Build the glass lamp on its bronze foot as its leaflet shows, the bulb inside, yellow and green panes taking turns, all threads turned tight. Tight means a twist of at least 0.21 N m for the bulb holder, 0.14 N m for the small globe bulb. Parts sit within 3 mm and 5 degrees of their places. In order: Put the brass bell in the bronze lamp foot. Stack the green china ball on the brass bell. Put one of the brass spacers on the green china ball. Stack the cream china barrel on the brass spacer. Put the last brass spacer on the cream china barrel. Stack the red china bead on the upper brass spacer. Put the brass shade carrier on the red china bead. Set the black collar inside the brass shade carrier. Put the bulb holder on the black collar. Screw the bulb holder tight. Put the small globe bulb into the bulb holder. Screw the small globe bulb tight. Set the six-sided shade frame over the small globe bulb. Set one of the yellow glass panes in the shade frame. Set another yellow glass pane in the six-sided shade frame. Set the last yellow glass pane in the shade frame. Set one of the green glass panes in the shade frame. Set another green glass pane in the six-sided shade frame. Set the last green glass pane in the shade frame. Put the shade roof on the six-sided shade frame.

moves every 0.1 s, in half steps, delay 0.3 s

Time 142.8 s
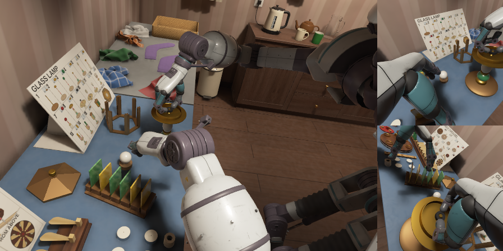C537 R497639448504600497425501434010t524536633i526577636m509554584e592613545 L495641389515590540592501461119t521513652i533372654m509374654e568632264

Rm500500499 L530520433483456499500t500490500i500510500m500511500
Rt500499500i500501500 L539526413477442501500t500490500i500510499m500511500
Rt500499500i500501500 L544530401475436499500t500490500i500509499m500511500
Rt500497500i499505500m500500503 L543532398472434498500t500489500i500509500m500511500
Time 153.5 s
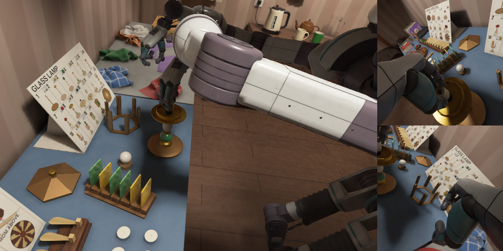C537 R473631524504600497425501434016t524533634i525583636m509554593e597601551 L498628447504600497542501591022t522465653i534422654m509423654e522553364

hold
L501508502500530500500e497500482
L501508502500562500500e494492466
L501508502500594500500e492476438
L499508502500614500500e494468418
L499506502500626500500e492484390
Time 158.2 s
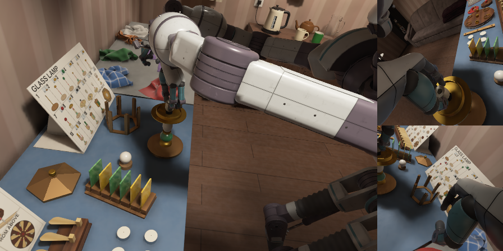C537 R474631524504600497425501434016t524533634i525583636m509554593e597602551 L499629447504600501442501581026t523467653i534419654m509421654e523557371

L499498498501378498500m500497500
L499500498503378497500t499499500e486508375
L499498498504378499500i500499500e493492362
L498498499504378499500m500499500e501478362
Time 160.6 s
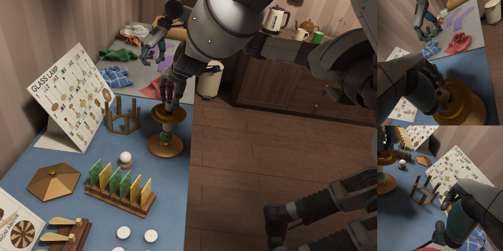C537 R473631524504600497425501434016t524533634i525583636m509554593e597602551 L498629447496600499547501412034t522470654i534415654m509416654e552490361

hold
hold
hold
Lt500494499
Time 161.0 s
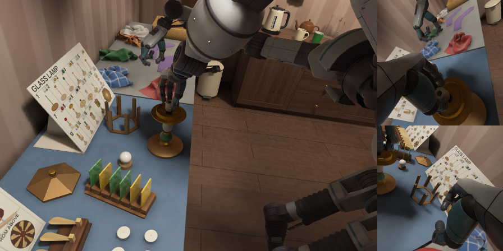C537 R473631524504600497425501434016t524533634i525583636m509554593e597602551 L498629447496600499547501412034t522470654i534415654m509416654e551490361

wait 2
L498500501499498498500t500498499i500496500m500496500
L498500501501498498500t500500499i500495500m500495500
L498500501501498496500
L500500500501498496500t500500499
L503502497501494496500t500500499e480516466
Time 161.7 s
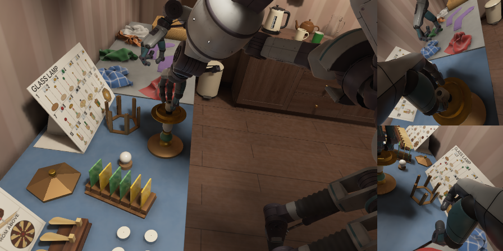C537 R474631524504600497425501434016t524533634i525583636m509554593e597602551 L498629447496600498547500412036t522470653i534413654m509413654e551490361

L505502496501492496500e478518461
L500500500502488499500t500502500e471526452
L494498500502486501500t500502501
L496498501501488502500t500502501
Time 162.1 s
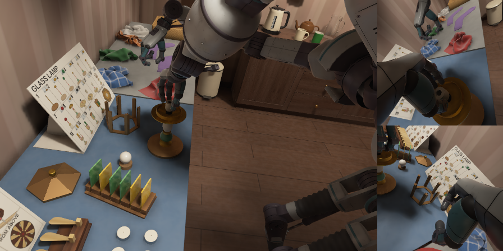C537 R473631524504600497425501434016t524533634i525583636m509554593e597602551 L499629447499600499549499413040t521471652i534411654m509411654e549492357

L498500501500490500500
L501500502500490500500e484518475
L500500500500490500500e484520474
L499500498500490500500e484520475
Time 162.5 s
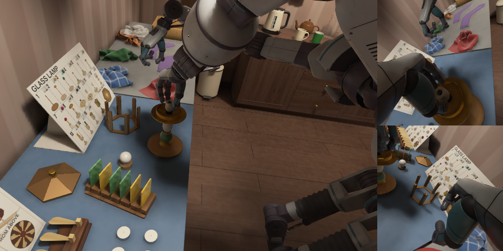C537 R473631524504600497425502434016t524533634i525583636m509554593e597602551 L498629447499600500557500418042t521473653i534411654m509411654e544497348

L499502498499490498500e485518479
L500500500501488498500
L500500500500480500500e483526478
L502500499500456500500
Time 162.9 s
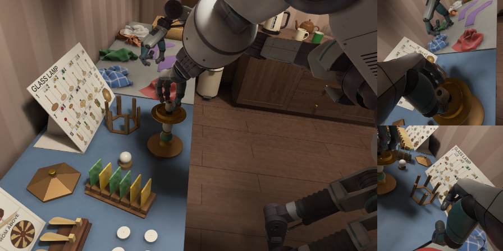C537 R473631524504600497425501434016t524533634i525583636m509554593e597602551 L498629447499600500562500422042t521473653i534411654m509411654e541500344

L502502499500434500500
L501498502500420500500e499502546
L501500504500414500500e491516555
L501500504499408502500e467558537
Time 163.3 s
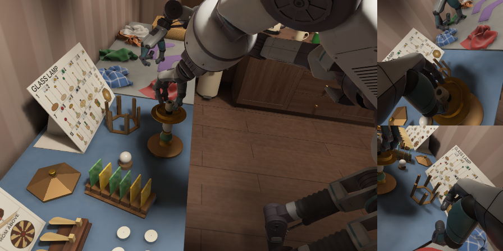C537 R473632524504600497425502434016t524533634i525583636m509554593e597602551 L498629447500600500578500437042t521473653i534411654m509411654e537505340

L502504499498404501500e451594531
L501506496498400499500e455598545
L499502498498398499500e472576569
L505502503496402499500e473586564
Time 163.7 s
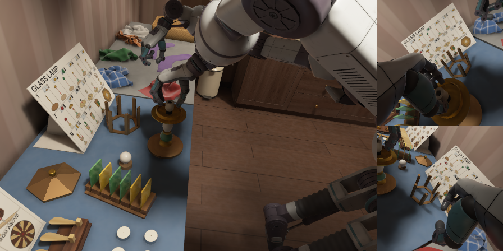C537 R474631525504600497425501434016t524533634i525583636m509554593e597601551 L499629447500600501600500493042t521473653i534410654m509411654e534511346

L506502505496418501500e467610545
L504506501496440499500e469610522
L499504498498468499500
hold
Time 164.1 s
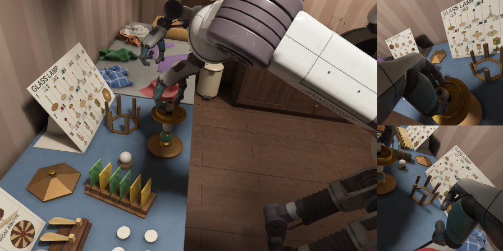C537 R473631524504600497425502434016t524533634i525583636m509554593e596602551 L499629447500600501581499558042t521473653i534410654m509411654e527528355

hold
L503500503498500501500
hold
Lt500499500i500501500
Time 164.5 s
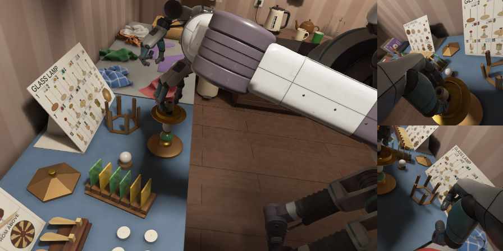C537 R473632524505600497425502434016t524533634i525583636m509554593e596602551 L498629447500600501568499573042t521473653i534410654m509411654e523542358

L499500498500502500500t500496500i500504500m500504500e497510497
L499500498t500496500i500505500e494520493
L499500498500502500500t500496500i500505500m500504500e495516489
L500502500500504500500t500497500i500505500m500504500
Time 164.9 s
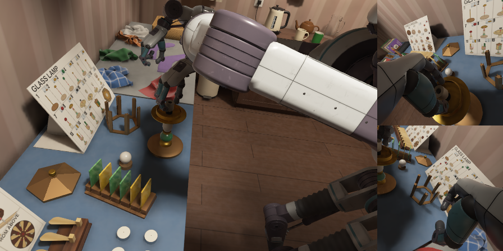C537 R473632524504600497425501434016t524533634i525583636m509554593e597602551 L499629447500600500568500573041t521473653i534411654m509411654e523542359

Lt500497500i500505500m500504500
L501500502t500497500i500505500m500504500
L500498500500502500500t500496500i500505500m500504500
L500498500500506500500t500496500i499500500m500504500
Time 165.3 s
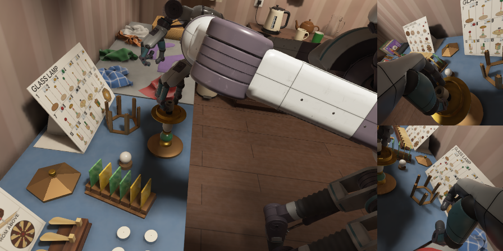C537 R473632524504600497425502434016t524533634i525583636m509554593e597601551 L499629447500600500570500572030t522468653i534418655m509417654e522545357

L500500500500526500500t500498500i499502500m500501500
L500500500500554500500t501487497i499507498m500505498
L500500500502586499500t501480494i499512496m500509496
L498500499502610499500t501479493i499512496
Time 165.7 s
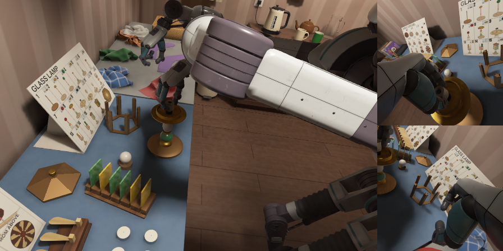C537 R473631524504600497425501434016t524533634i525583636m509554593e597601551 L499629447500600500572500569026t522466653i534420655m509420655e522545357

L498500499502622499500t502477493i498512497m500510496
L498500499502624499500t503474491i498512496m499511495e503508370
L498498499504616499500t503473491i497513496m499512495e508508381
L496498499504604499500
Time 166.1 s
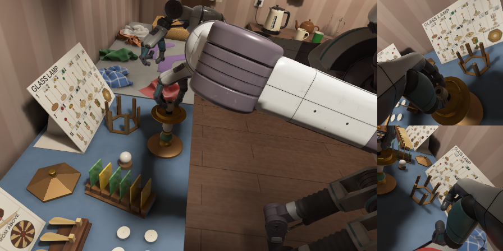C537 R474631524504600497425501434016t524533634i525583636m509554593e597601551 L499629447500600499599500514022t521464653i534423654m509421654e521543343

L496498499504594499500i498513496e509516424
L496498499504580499500
L494498502504568499500e506508463
L494498502504564499500
